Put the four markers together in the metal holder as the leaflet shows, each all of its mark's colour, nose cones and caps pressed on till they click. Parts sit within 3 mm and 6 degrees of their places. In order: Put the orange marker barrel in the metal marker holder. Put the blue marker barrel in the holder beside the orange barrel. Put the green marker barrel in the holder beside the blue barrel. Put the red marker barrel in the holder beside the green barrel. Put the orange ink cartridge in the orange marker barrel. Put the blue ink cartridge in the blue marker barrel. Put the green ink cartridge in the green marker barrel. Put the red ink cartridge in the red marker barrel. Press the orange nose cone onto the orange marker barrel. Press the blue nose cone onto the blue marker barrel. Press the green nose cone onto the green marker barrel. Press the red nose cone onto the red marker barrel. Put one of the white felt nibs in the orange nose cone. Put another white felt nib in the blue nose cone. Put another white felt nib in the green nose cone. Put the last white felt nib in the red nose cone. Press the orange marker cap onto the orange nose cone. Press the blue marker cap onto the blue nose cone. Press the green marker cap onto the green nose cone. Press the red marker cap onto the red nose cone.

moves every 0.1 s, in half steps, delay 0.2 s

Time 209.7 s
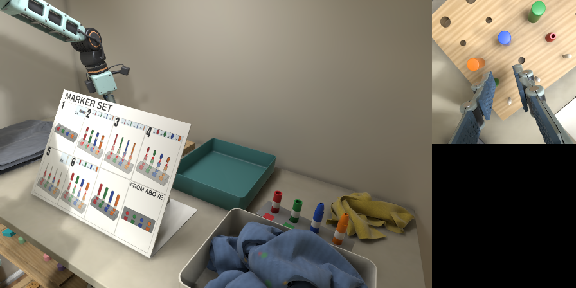C526 R415596482522597513555499416030e374494396

hold
hold
hold
R502518502
R503540506
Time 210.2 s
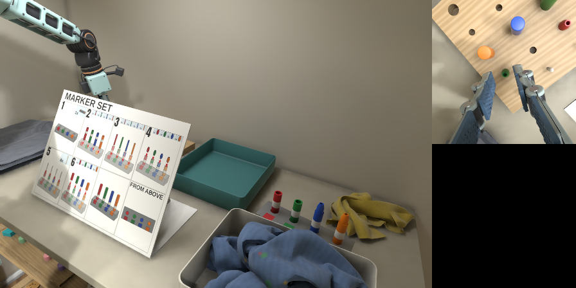C526 R412596484521597513555500416030e374495396

R503554506
R500552502
R500540500
R500524500
R500512500
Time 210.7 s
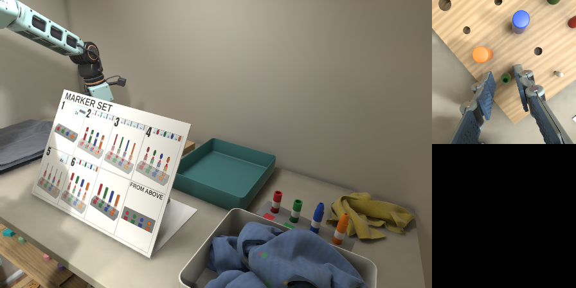C526 R413608484521597513555500416030e375502399

hold
hold
R500498500500500500478
hold
R500500500
hold
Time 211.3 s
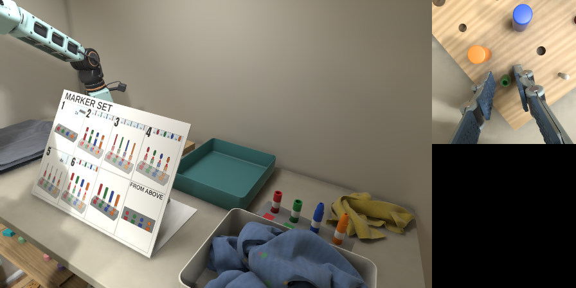C526 R413610484521597513555500416027e375503400

hold
hold
R500498500500500500494
R500486500
R500468500
R500442498e494470487
